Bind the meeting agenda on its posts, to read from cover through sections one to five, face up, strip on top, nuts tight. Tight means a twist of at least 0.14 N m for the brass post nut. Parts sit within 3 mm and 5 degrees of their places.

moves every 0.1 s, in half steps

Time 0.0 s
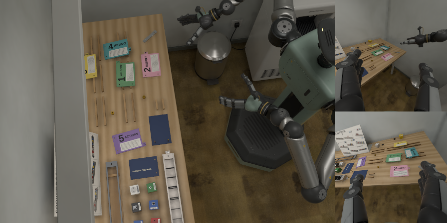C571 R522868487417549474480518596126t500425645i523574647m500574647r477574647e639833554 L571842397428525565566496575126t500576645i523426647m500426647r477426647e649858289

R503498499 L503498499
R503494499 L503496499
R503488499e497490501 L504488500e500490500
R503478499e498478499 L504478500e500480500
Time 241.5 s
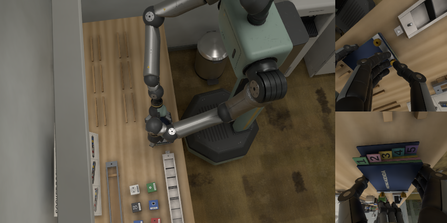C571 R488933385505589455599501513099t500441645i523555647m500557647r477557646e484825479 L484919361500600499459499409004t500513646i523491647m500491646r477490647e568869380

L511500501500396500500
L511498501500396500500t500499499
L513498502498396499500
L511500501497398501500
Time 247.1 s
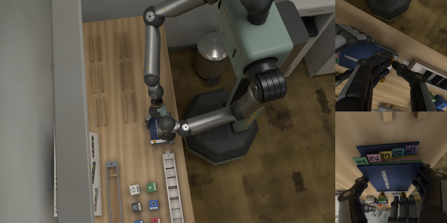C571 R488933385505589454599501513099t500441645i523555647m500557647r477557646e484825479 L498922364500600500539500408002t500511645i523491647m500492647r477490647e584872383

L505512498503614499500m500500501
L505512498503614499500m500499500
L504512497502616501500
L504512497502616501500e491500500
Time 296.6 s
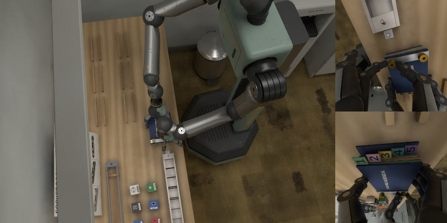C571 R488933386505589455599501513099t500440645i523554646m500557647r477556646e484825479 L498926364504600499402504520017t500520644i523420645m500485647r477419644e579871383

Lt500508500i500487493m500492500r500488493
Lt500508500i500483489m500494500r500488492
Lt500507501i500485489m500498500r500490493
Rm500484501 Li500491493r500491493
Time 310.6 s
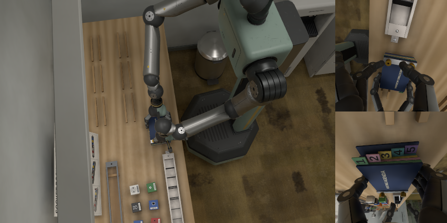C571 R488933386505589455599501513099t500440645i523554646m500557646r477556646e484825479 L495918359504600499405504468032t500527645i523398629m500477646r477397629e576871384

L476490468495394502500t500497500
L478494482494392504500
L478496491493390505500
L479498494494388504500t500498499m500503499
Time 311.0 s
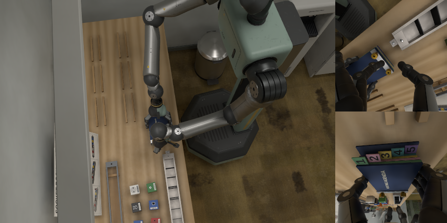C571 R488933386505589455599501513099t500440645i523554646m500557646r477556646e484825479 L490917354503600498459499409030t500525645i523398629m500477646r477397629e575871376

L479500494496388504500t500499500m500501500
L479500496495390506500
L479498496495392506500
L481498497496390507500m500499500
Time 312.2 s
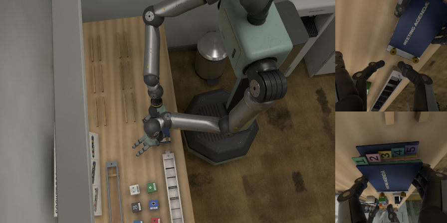C571 R488934386505589455599501513099t500440645i523554646m500557646r477556646e484825479 L481918357500600496584502554029t500524645i523398629m500478646r477397629e568868362

L499502515500392504500
L499502515500392504500
L499502515500400504500
L502502510499436502500
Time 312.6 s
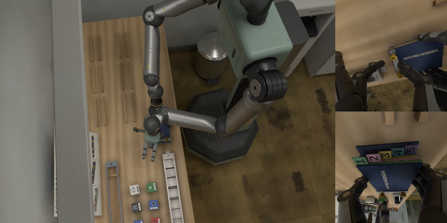C571 R488934386505589455599501513099t500440645i523554646m500557646r477556646e484825479 L481919361499600496518504598029t500524645i523398629m500478646r477397629e564867361

L501498503500480500500
L503498499500498500500
hold
L502502501500502500500t500499500m500501500
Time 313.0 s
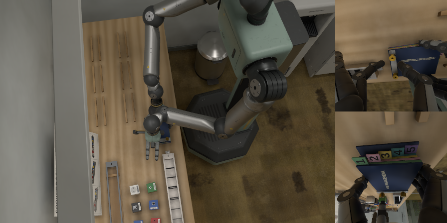C571 R488934386505589455599501513099t500440645i523554646m500557646r477556646e484825479 L481919361500600495509505599029t500524645i523398629m500478646r477397629e563866360

L499514502500514500500t500497499m500505499
L498526504500522500500t500499500m500501500
L498528504500516500500t500496499i500501501m500505499
L500522500t500500501i500499500m500499501
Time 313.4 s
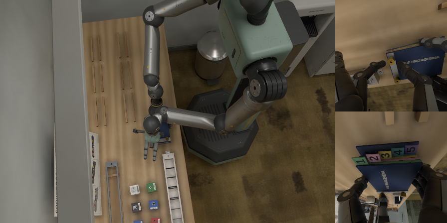C571 R488933386505589455599501513099t500440645i523554646m500557646r477556646e484825479 L480924362499600496520504598024t500522644i523398629m500480646r477397629e564867365

L503512499500502500500
L503504499
Lt500501500
Lm500499500
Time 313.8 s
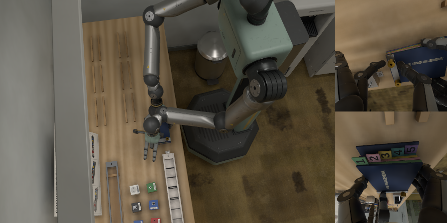C571 R488934386505589455599501513099t500440645i523554646m500557646r477556646e484825479 L480926362499600496521504598026t500523645i523399630m500479647r477397629e564868367

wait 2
L503500499t500498500m500502500
Lt500495500m500505500
L503500499t500495500m500505500
Lt500495500m500505500
Lt500495500m500505500
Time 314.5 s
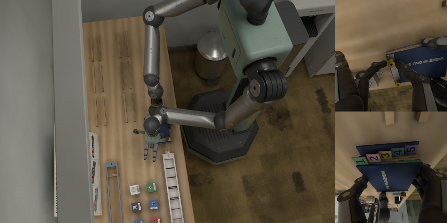C571 R488934386505589455599501513099t500440645i523554646m500557646r477556646e484825479 L480926362499600496521504598017t500518645i523399630m500484647r477397629e564868367

Lt500495500m500505500
Lt500499500m500501500
Lt500491496i500501500m500514494r500501501
Lt500483492i500503503m500527486r500504504
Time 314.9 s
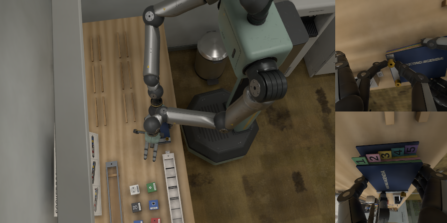C571 R488934386505589455599501513099t500440645i523554646m500557646r477556646e484825479 L480926362499600496521504598012t500516645i523400632m500486647r477398630e564868367

Lt500476488i500506505m500535479r500507506
Lt500477488i500506505r500507506
Lt500477488i500507505r500507505
Lr500507505
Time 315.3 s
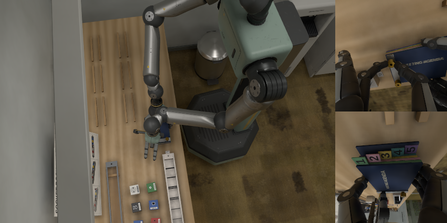C571 R488934386505589455599501513099t500440645i523554646m500557646r477556646e484825479 L480926362500600496521504598010t500515644i523409638m500487646r477407637e564868367

Li500504503
Lm500534480r500507504
hold
Lr500505503
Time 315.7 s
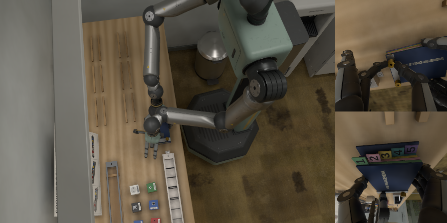C571 R488934386505589455599501513099t500440645i523554646m500557646r477556646e484825479 L480926362499600496521504598010t500515644i523411640m500487646r477414641e564868367

L501496498r500506503
hold
hold
L501496498501532503500r500503501
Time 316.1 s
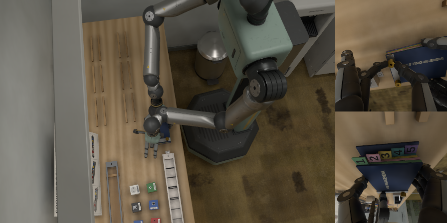C571 R488934386505589455599501513099t500440645i523554646m500557646r477556646e484825479 L480926362499600496524504597010t500515644i523411640m500487646r477419644e564868367

L501496498501558503500i500501500r500503501
L503496499500542500500
hold
Li500504502
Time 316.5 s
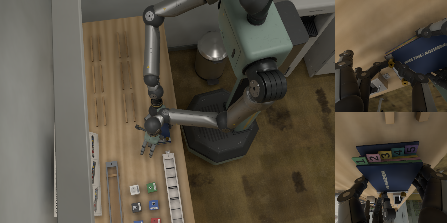C571 R488934386505589455599501513099t500440645i523554646m500557646r477556646e484825479 L480926361498600496547505588010t500515644i523412640m500487646r477422645e567869368

Li500506503
L502496501500506500500
L502496501502534501500i500505502
L502496501502562501500i500505502
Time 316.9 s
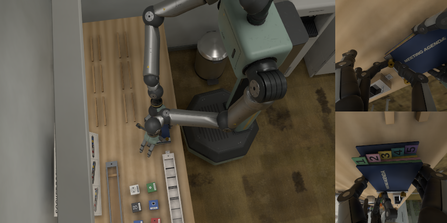C571 R488934386505589455599501513099t500440645i523554646m500557646r477556646e484825479 L480926361497600497561504579010t500515644i523419644m500487646r477422645e567869369

L502496501500574500500
L502496501500572500500
L501496503502546501500
hold
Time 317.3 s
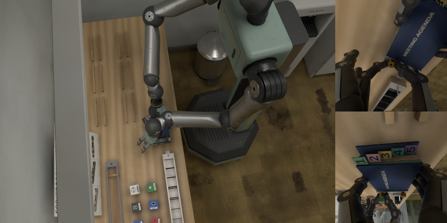C571 R488934386505589455599501513099t500440645i523554646m500557646r477556646e484825479 L480926361496600498588504547010t500515644i523422645m500487646r477422645e570870370

L502496501500502500500
hold
L501496503500502500500
L503496504500518500500
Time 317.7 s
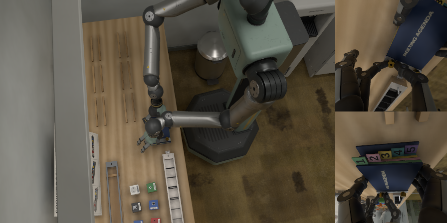C571 R488934386505589455599501513099t500440645i523554646m500557646r477556646e484825479 L480926361496600498590505544010t500515644i523422645m500487646r477422645e570870371

L503496504500536500500
L503496504500544500500
L503496504502542501500
L503496504502528501500
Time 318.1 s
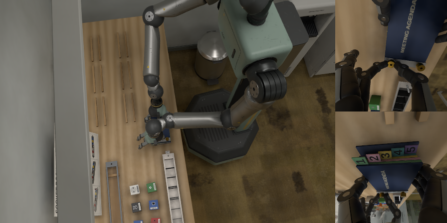C571 R488934386505589455599501513099t500440645i523554646m500557646r477556646e484825479 L480926361495600499599505516010t500515644i523422645m500487646r477422645e572870372

L503496504500510500500
hold
hold
Ri500491501m500485501r500484501 L502496505500518500500
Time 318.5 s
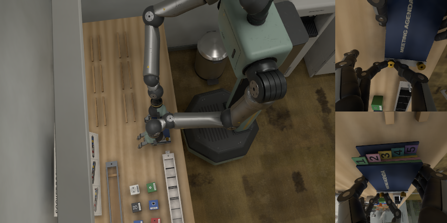C571 R488934386505589455599501513099t500440645i523554646m500557646r477556646e484825479 L480926361495600499599505512010t500515644i523422645m500487646r477422645e572870372

L504496506500538500500
L504496506501546498500
L504496506503542499500
L504496504502526501500
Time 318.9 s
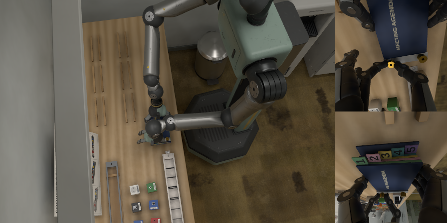C571 R488934386505589455599501513099t500440645i523554646m500557646r477557646e484825479 L480926361495600501598505481010t500515644i523422645m500487646r477422645e572870373

L504496506500510500500
hold
hold
L504496504500520500500
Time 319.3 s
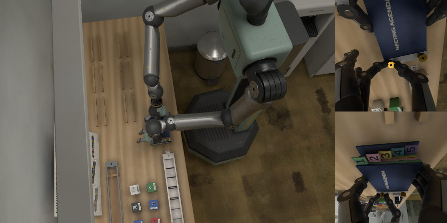C571 R488934386505589455599501513099t500440645i523554646m500557646r477557646e484825479 L480926362495600501597505477010t500515644i523422645m500487646r477422645e573870373

L504496504500540500500
L504496504501546498500
L506496505501544498500
L506496505500526500500
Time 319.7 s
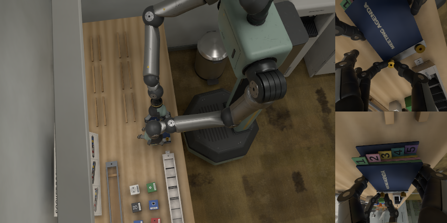C571 R488934386505589455599501513099t500440645i523554646m500557646r477557646e484825479 L480926361496600502586505449010t500515644i523422645m500487646r477422645e573870374

hold
L504496506501502498500
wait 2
Lt500482492m500527486
Lt500494498m500510497
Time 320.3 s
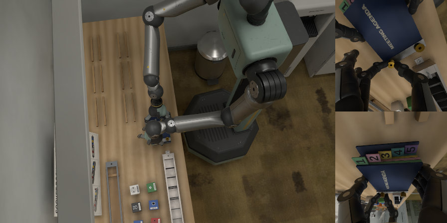C571 R488934386505589455599501513099t500440645i523554646m500557646r477557646e484825479 L480926362496600502585505447011t500515645i523422645m500487646r477422645e572870375

Lt500501500m500500501
L504496504m500499500
Lt500500499
Lt500500499m500500499
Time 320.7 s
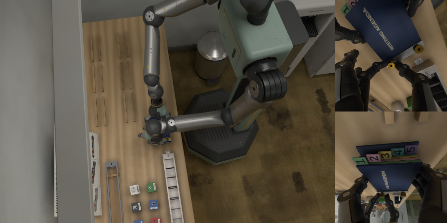C571 R488934386505589455599501513099t500440645i523554646m500557646r477557646e484825479 L481925362496600502585504447015t500517645i523422645m500485647r477422645e573870375

Lt500503499m500498499
Lt500506500i500492496m500493499r500492496
Lt500506500i500486493r500484491
Lt500503500i500486492m500496500r500484490
Lt500501500i500487491r500485490
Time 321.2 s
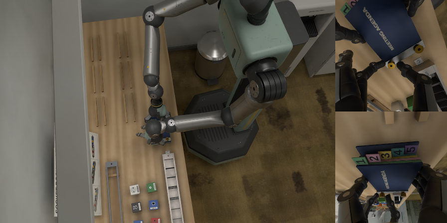C571 R488934386505589455599501513099t500440645i523554646m500557646r477557646e484825479 L481925362496600502585504447026t500522644i523410639m500479646r477409638e572870375

Li500489491
Li500491493r500493495
hold
Li500497498r500498498
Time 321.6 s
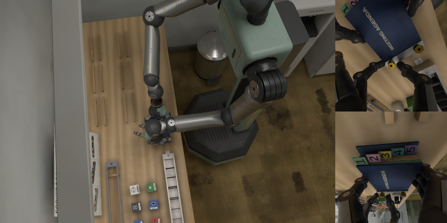C571 R488934386505589455599501513099t500440645i523554646m500557646r477557646e484825479 L481925362496600502585504447026t500523644i523398630m500479646r477398630e572870375

hold
hold
Lr500497497
L502500501
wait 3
L501498498
L501498498500494500500
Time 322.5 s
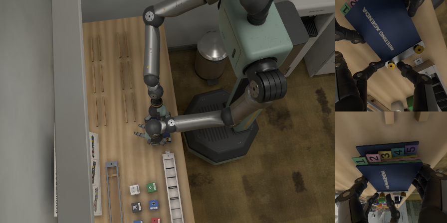C571 R488934386505589455599501513099t500440645i523554646m500557646r477557646e484825479 L481925362496600502585504447026t500523644i523397629m500479646r477400631e572870375

L501498498500458500500
L500498500500420500500
L500498500499406502500
L500498500500402500500
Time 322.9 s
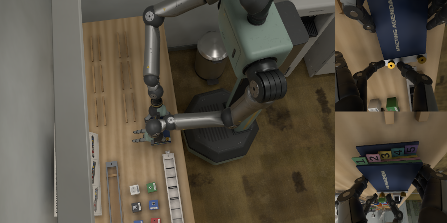C571 R488934386505589455599501513099t500440645i523554646m500557646r477557646e484825479 L480925362495600500600505494026t500523644i523397629m500479646r477400631e572870373

L501500498500400500500
L501500498498402499500
L501498498498404499500e470492483
L501498498500402500500
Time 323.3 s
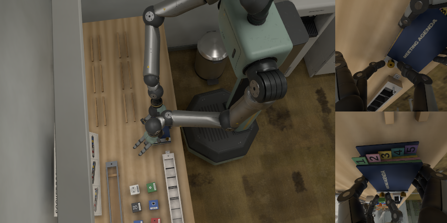C571 R488934386505589455599501513099t500440645i523554646m500557646r477557646e484825479 L480925362496600497576504565026t500523644i523397629m500479646r477400631e569869369

L500500500500402500500
L500500500498402499500
L501498498498402499500
L504498497500406500500
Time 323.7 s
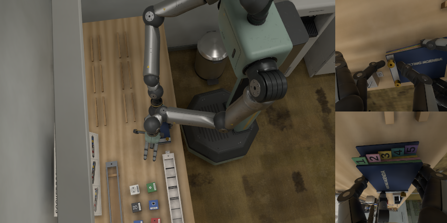C571 R488934386505589455599501513099t500440645i523554646m500557646r477557646e484825479 L480926362499600496510504599026t500523644i523397629m500479646r477400631e563867367

L503498499500444500500
L500498500
hold
hold
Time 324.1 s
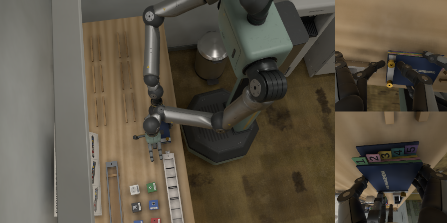C571 R488934386505589455599501513099t500440645i523554646m500557646r477557646e484825479 L480926361500600496485504599026t500523644i523397629m500479646r477400631e561866367

L504500500
L505502498m500501500r500498498
Lt500496500m500504500
hold
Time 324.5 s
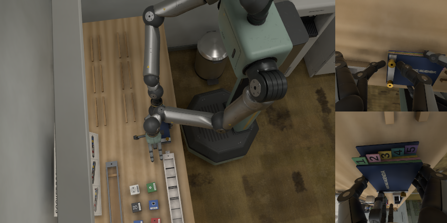C571 R488934386505589455599501513099t500440645i523554646m500557646r477557646e484825479 L481926361500600496486504599023t500521644i523397629m500481646r477400632e561867367

Lm500504500
Lt500496500m500504500
Lt500496500m500504500
Lt500501500m500504500
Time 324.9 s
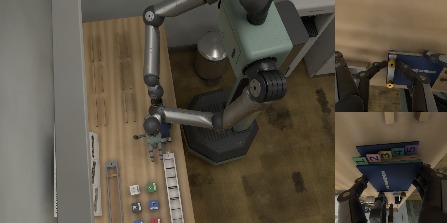C571 R488934386505589455599501513099t500440645i523554646m500557646r477557646e484825479 L481926361500600496486504599016t500518645i523397629m500485646r477400632e561867367

Rt500528501m500484502 Lt500502500m500504500
Lt500496499m500506498
Lt500488496i500503503m500516493r500501500
Rt500529500i500490501m500483501r500483501 Li500507506r500504503
Rt500531500i500489501m500482501r500482501 Li500508506r500506505
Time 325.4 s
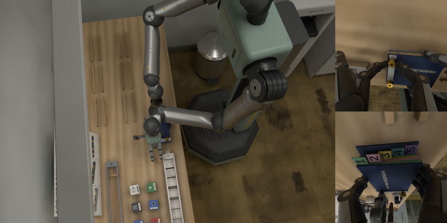C571 R488933386505589455599501513099t500440645i523554646m500557647r477557646e484825479 L481926361500600496486504599012t500517645i523402633m500488646r477406636e561867367

Lt500488496i500507506m500516493r500505503
Li500506505r500503502
Li500507504m500517492
L503498499500504500500t500487495i500505503m500518492r500506503
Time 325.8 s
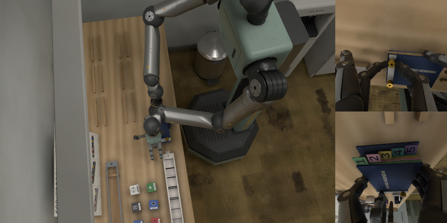C571 R488933386505589455599501513099t500440645i523554646m500557647r477556646e484825479 L481926361500600496486504599012t500517645i523411640m500487646r477410639e561867367

L503498499500530500500m500519491r500505503
L501498498500554500500t500486495m500520491r500505503
L500498500500540500500r500506503
L500498500500516500500t500485493m500523488r500504502
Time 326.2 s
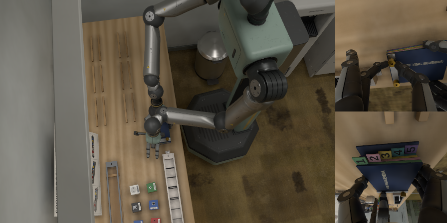C571 R488933386505589455599501513099t500440645i523554646m500557647r477556646e484825479 L481926361500600496513504599010t500516644i523416643m500488646r477417643e563867367

Lt500483492m500526486r500503501
Lt500481491m500529484r500503501
L497498501500502500500t500479489m500532481r500503501
L497496501500518500500r500503501
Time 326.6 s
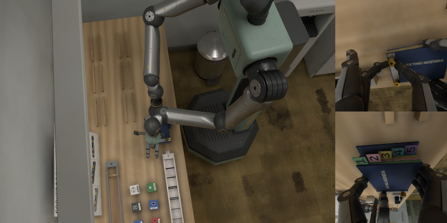C571 R488933386505589455599501513099t500440645i523554646m500557647r477556646e484825479 L481926361500600496517504599008t500515644i523416643m500489645r477421644e564867367

L496496503501536503500
L496496503501544503500
L496496504500544500500
L492496507500528500500t500484492m500524485
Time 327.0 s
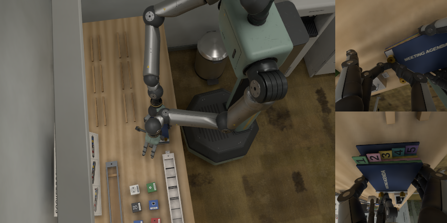C571 R487933386504589455599501511099t500440645i523554647m500556647r477556646e484825479 L481926361499600496545504589000t500509641i523416643m500497642r477422645e566868368

Lt500484493
L494494508501502503500t500509504i500481486m500493504r500475484
Lt500509504m500497504
L495496506m500498503
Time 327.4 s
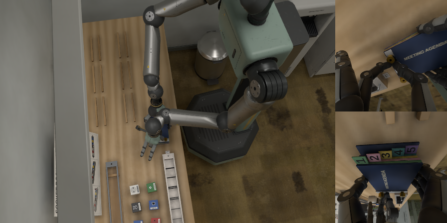C571 R487933386504589455599501510099t500440645i523554647m500556647r477556646e484825479 L481926361498600496546504588002t500514644i523401633m500495645r477401632e567869368

Rt500530500m500484501r500484501 Lm500501502
Lt500497499i500498498m500503499r500498499
Lt500487495i500502502m500516491r500504504
Lt500481491i500505504m500524485r500506505
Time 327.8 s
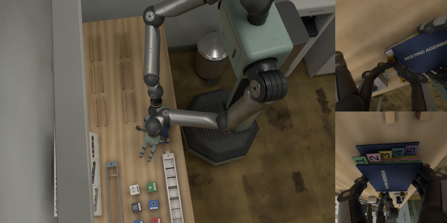C571 R487933386504589455599501510099t500439645i523554647m500556647r477555647e484825479 L481926360498600496546504588000t500511643i523399630m500498644r477399631e567869368

Lt500488495i500503503m500516491r500504504
Lt500504500i500500499m500495500r500499499
Lt500515502i500496497m500479503r500495496
Lt500518503m500475504
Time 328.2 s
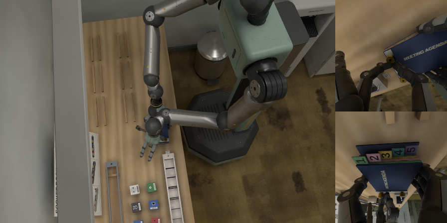C571 R487933386504589455599501510099t500439645i523554647m500556647r477555647e484825479 L481926361498600496547504588004t500515643i523399630m500494643r477399631e567869368

Lm500473504
Lt500511502m500478503r500499499
Lt500504500m500494500
Lt500501500m500502500
